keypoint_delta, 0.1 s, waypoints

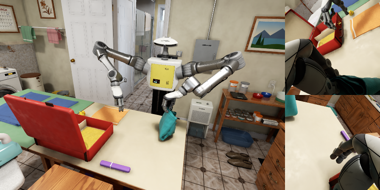R -144 512 953, 0 100 0, 33 0 -94, 85, tips 10 0 134, 25 102 136, 7 102 135, -11 43 71. L 182 473 862, -13 99 -6, 99 13 4, 0, tips 16 -37 136, 26 -52 135, 7 -53 137, -11 -51 132. Base. Camera 1497, 2 40 92, 100 -4 0

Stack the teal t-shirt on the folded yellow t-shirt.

R499500499505500496500499504t500500500i500500500m500500501r500500500 L489496500506499500506501500t503476491i496511496m499508496r500499500 B500500500
